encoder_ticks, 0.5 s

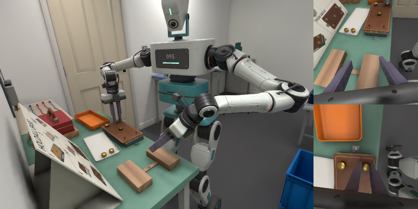R joints 58 66 -68 130 -105 92 165, 338 -263 869, 0 0 -100, -97 24 0, 23. L joints 42 60 -52 112 -83 58 -44, 433 127 902, 12 -70 -71, -99 -17 0, 76. Torso joints 366. Base. Camera 874 517 1281, -71 -62 -34, -63 77 -7
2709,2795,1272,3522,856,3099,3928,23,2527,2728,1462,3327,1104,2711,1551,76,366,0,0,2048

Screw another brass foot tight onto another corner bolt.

2726,2796,1249,3518,861,3088,3170,38,2527,2728,1462,3326,1104,2711,1550,76,366,0,0,2048
